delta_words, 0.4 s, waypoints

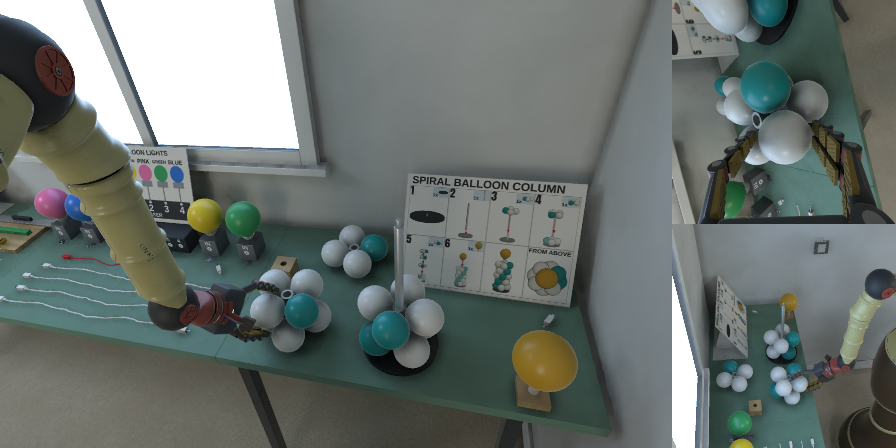R -236 708 629, 34 74 57, -38 67 -64, 89. Camera 822, -6 60 80, 99 10 0

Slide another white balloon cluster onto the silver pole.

R right 0 tipaway 0 close 18
